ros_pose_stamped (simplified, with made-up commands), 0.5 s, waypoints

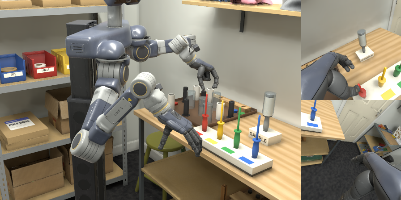R 363 -437 216, 0 0 -100, 100 0 0, 96, tips 15 -12 123, 21 106 124, 4 106 125, -13 107 122, -28 104 102. L 437 107 258, 23 -29 -93, -81 -59 -1, 45, tips 15 -17 124, 24 -76 125, 6 -77 125, -10 -40 65, -21 -40 59. Base. Camera 454 -1413 731, -18 92 -34, 98 19 1
right_pose: {position: {x: 0.3631, y: -0.4370, z: 0.2159}, orientation: {x: -0.707, y: -0.707, z: 0.000, w: 0.002}}
right_gripper: {position: 0.0960}
right_thumb: {thumb_x: 0.0149, thumb_y: -0.0120, thumb_z: 0.1231}
right_index: {index_x: 0.0211, index_y: 0.1056, index_z: 0.1242}
right_middle: {middle_x: 0.0039, middle_y: 0.1063, middle_z: 0.1253}
right_ring: {ring_x: -0.0125, ring_y: 0.1067, ring_z: 0.1216}
right_little: {little_x: -0.0281, little_y: 0.1044, little_z: 0.1022}
left_pose: {position: {x: 0.4366, y: 0.1067, z: 0.2579}, orientation: {x: 0.875, y: -0.445, z: 0.173, w: 0.080}}
left_gripper: {position: 0.0448}
left_thumb: {thumb_x: 0.0148, thumb_y: -0.0167, thumb_z: 0.1243}
left_index: {index_x: 0.0242, index_y: -0.0762, index_z: 0.1253}
left_middle: {middle_x: 0.0064, middle_y: -0.0768, middle_z: 0.1249}
left_ring: {ring_x: -0.0097, ring_y: -0.0403, ring_z: 0.0653}
left_little: {little_x: -0.0210, little_y: -0.0396, little_z: 0.0588}
base: {forward: 0.0000, left: 0.0000, turn_left: 0.000}

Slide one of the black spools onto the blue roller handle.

right_pose: {position: {x: 0.3629, y: -0.4351, z: 0.2166}, orientation: {x: -0.707, y: -0.707, z: 0.000, w: 0.002}}
left_pose: {position: {x: 0.5163, y: 0.2830, z: 0.1917}, orientation: {x: 0.746, y: -0.663, z: 0.055, w: 0.028}}
left_gripper: {position: 0.0444}
left_thumb: {thumb_x: 0.0147, thumb_y: -0.0168, thumb_z: 0.1243}
left_index: {index_x: 0.0243, index_y: -0.0761, index_z: 0.1253}
left_middle: {middle_x: 0.0063, middle_y: -0.0762, middle_z: 0.1248}
left_ring: {ring_x: -0.0097, ring_y: -0.0406, ring_z: 0.0660}
left_little: {little_x: -0.0212, little_y: -0.0386, little_z: 0.0597}
base: {forward: -0.0003, left: 0.0000, turn_left: 0.000}
